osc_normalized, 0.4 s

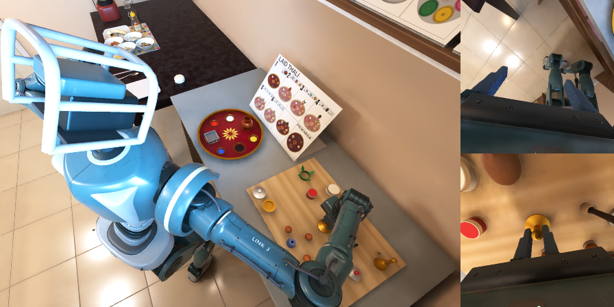R 308 -587 49, 1 0 -100, -53 -85 0, 21. L 247 329 238, 0 0 -100, 0 -100 0, 110. Base. Camera -77 -417 848, 48 31 -82, 53 -85 -1

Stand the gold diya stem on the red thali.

[0.112, 0.352, 0.253, 0.000, 0.000, 0.000, 0.80, 0.000, 0.000, 0.000, 0.000, 0.000, 0.000, -1.00, 0.000, 0.000, 0.000]
